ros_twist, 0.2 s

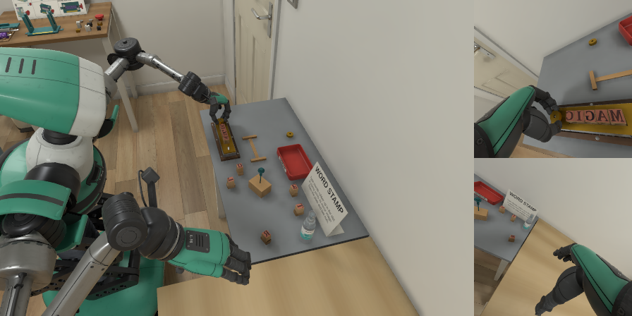R 491 -359 226, 0 0 -100, 100 0 0, 96, tips 15 -12 123, 21 106 124, 4 106 125, -13 107 122, -28 104 102. L 537 301 43, 0 0 -100, -81 -58 0, 19, tips 16 -30 123, 24 -64 125, 6 -64 124, -10 -40 62, -21 -39 56. Camera 520 -605 765, 6 69 -72, 99 -10 -1

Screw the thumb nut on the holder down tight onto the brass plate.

right_twist: {linear: {x: 0.000, y: 0.000, z: 0.000}, angular: {x: 0.00, y: 0.00, z: 0.00}}
right_gripper: {position: 0.096}
right_thumb: {thumb_x: 0.000, thumb_y: 0.000, thumb_z: 0.000}
right_index: {index_x: 0.000, index_y: 0.000, index_z: 0.000}
right_middle: {middle_x: 0.000, middle_y: 0.000, middle_z: 0.000}
right_ring: {ring_x: 0.000, ring_y: 0.000, ring_z: 0.000}
right_little: {little_x: 0.000, little_y: 0.000, little_z: 0.000}
left_twist: {linear: {x: 0.003, y: -0.005, z: -0.001}, angular: {x: -0.03, y: 0.02, z: -2.00}}
left_gripper: {position: 0.003}
left_thumb: {thumb_x: 0.002, thumb_y: -0.029, thumb_z: -0.011}
left_index: {index_x: -0.002, index_y: 0.018, index_z: -0.004}
left_middle: {middle_x: -0.002, middle_y: 0.016, middle_z: -0.006}
left_ring: {ring_x: 0.000, ring_y: -0.001, ring_z: -0.013}
left_little: {little_x: 0.003, little_y: -0.006, little_z: -0.008}
